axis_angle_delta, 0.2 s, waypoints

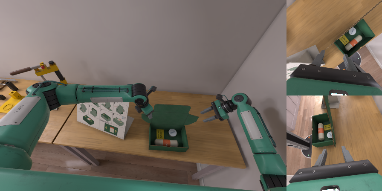R 565 -347 1090, -2 64 -77, 100 1 -2, 50. L 531 15 1143, 17 -18 -97, -77 -64 -2, 65. Base. Camera 135 4 1731, 67 5 -74, 7 -100 0

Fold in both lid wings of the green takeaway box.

right position: 0.1 0.5 -0.4
left position: 1.1 1.6 0.1; rotation: 0.06 0.07 -1.00 9.0
base: 0.0 0.0 0.0
